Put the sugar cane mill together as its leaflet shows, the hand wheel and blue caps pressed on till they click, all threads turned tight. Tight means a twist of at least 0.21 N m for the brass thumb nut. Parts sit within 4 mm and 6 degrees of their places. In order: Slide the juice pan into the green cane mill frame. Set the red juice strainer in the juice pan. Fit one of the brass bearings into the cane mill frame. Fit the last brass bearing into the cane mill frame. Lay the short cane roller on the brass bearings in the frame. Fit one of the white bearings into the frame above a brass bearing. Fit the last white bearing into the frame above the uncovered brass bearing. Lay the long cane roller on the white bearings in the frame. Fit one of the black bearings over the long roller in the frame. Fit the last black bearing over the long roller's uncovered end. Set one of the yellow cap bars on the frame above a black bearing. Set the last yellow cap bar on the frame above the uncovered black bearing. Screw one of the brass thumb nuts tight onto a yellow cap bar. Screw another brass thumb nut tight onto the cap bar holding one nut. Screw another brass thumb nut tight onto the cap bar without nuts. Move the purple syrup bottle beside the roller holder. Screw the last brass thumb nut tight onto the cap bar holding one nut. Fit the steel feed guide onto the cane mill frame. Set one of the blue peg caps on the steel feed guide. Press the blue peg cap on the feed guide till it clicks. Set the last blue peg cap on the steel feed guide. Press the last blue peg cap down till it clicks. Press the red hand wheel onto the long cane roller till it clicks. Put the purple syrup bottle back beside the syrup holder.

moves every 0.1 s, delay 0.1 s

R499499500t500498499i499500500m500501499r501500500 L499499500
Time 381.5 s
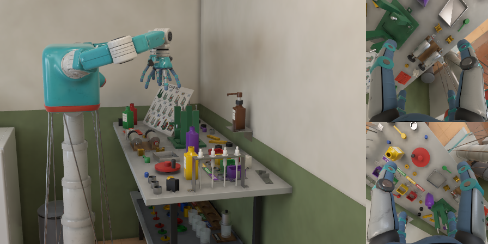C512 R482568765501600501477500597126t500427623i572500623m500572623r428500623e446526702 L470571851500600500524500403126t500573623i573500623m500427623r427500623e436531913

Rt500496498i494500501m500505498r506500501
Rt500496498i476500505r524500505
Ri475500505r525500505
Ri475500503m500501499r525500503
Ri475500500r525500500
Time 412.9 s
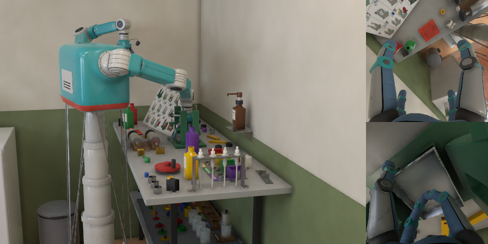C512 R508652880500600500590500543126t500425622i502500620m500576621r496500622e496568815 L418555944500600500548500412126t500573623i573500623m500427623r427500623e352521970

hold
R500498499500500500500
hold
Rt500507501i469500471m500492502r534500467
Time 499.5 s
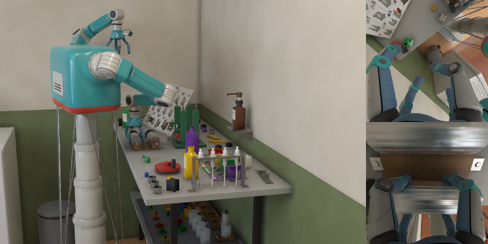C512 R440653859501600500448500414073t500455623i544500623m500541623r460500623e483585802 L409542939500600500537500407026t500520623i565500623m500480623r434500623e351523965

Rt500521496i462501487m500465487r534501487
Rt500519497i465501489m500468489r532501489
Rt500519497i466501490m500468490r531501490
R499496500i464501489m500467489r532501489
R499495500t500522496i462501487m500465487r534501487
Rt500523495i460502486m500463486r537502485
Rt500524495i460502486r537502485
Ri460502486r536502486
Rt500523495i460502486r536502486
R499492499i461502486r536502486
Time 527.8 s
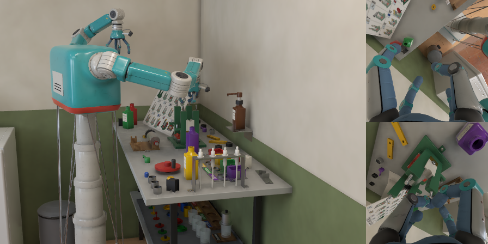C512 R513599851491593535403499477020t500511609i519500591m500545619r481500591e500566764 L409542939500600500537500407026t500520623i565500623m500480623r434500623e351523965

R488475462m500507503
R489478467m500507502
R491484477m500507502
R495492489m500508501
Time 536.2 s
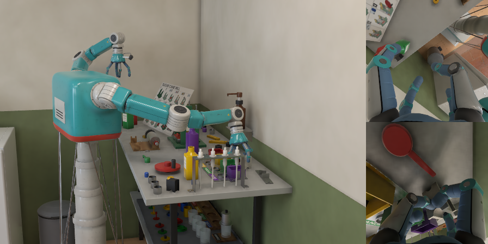C512 R572655772517594471546466418024t500511607i519500591m500548625r481500591e499602754 L409575939500600500537500407026t500520623i565500623m500480623r434500623e351556966

R500494500t500502497
R499489500t500504495
R499481500
R499477500
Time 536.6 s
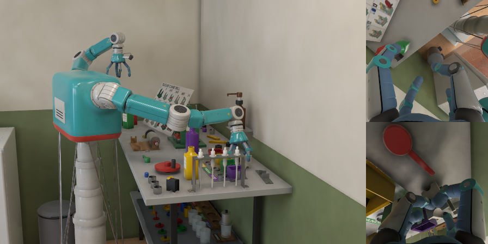C512 R572651772517594471546466418023t500511605i519500591m500548625r481500591e499601753 L409575939500600500537500407026t500520623i565500623m500480623r434500623e351556966

R500479500
R499485500
R499492500
hold
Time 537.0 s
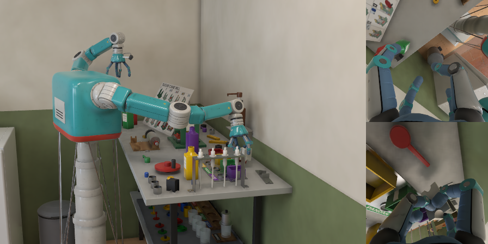C512 R572645772517594471546466418023t500511605i519500591m500548625r481500591e499598752 L409575939500600500537500407026t500520623i565500623m500480623r434500623e351556966

hold
R498489502500495502500
R496477506501489504500
R493460511503481507500
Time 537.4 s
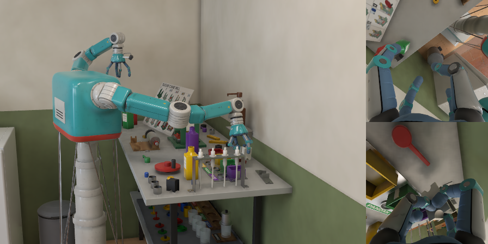C512 R571642773516595472551467420023t500512604i519500591m500548625r481500591e500596752 L409575939500600500537500407026t500520623i565500623m500480623r434500623e351556966

R490448515503474509500
R490440517504470509500
R489439518504469509500e505467503
R489439518504469509500e504462506
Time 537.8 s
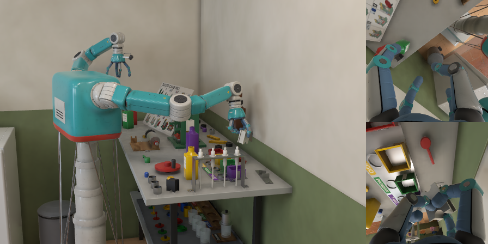C512 R567620780513598483581479445023t500512605i519500591m500549625r481500591e501585751 L409575939500600500537500407026t500520623i565500623m500480623r434500623e351556966

R489439518505468508500e502455506 Le500500500
R489439518505468507500e499451507
R489440517505469505500e497450509
R489438518506468504500e494452514
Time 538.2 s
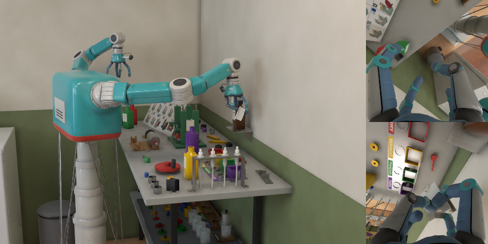C512 R563595788508599494599491488023t500512604i519500591m500549625r481500591e501564755 L409575939500600500537500407026t500520623i565500623m500480623r434500623e351556966

R489438518507467504500e493458521
R487443521507467503500e494467527
R485450526508468501500e494471526
R481466535508468500500e494482519
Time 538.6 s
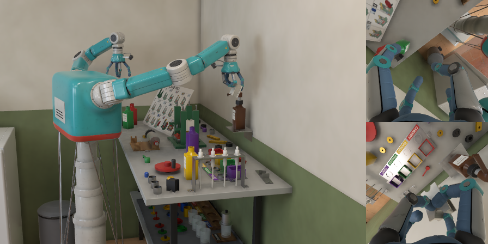C512 R557570797503600507594494535023t500512605i519500591m500549625r481500591e498549765 L409575939500600500537500407026t500520623i565500623m500480623r434500623e351556966

R475479543508468499500e496488510
R471491550508468498500e498494504
R470497552508468497500e500499505
R469499554509468496500e502504509
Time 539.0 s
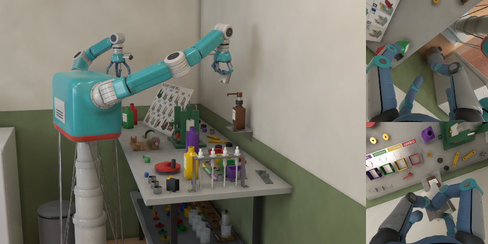C512 R547562817499598519567486573023t500512604i519500591m500549625r481500591e497545768 L409575939500600500537500407026t500520623i565500623m500480623r434500623e351556966

R468499555510469496500e503506514
R468499555510469495500e502506517
R469498554510470494500
R468499555511470493500
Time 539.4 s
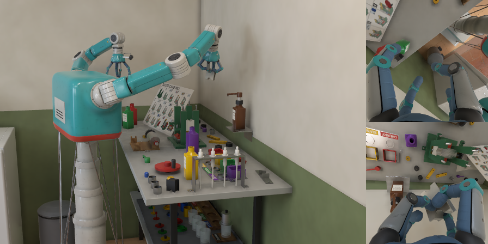C512 R533562841494595531525471593023t500512605i519500591m500549625r481500591e498548776 L409575939500600500537500407026t500520623i565500623m500480623r434500623e351556966

R469501553511471492500
R472510549509476493500
R474520545507483495500e501513519
R477533539504491497500
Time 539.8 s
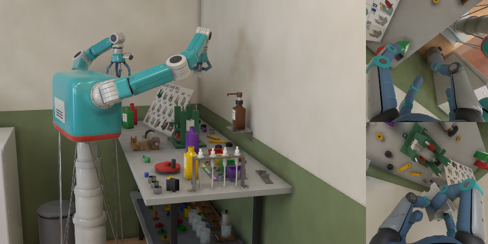C512 R520566864490591541485458590023t500512604i519500591m500549625r481500591e498552786 L409575939500600500537500407026t500520623i565500623m500480623r434500623e351556966

R480544534502496499500
R481549532
R481550532
R482548531
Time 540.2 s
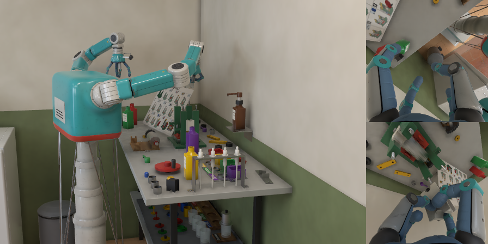C512 R512585880489590542479456587023t500512605i519500591m500549625r481500591e499563792 L409575939500600500537500407026t500520623i565500623m500480623r434500623e351556966

R483544528
R486535521
R491522514
R495510506 L499498499
